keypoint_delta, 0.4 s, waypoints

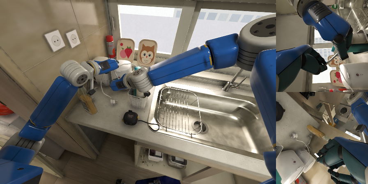R -98 378 459, -14 40 90, -92 29 -28, 0, tips 15 39 124, 23 51 125, 3 53 125. L -128 319 498, -7 57 82, -91 31 -29, 0, tips 15 -39 124, 20 -52 125, 4 -52 125. Base. Head 0 45. Camera 1596, 1 71 71, 100 -1 0

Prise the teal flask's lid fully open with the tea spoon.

R500502501500498500500498500t502514495i498491497m501494497 L500500500t503476490i499516492m501509496 B500500500
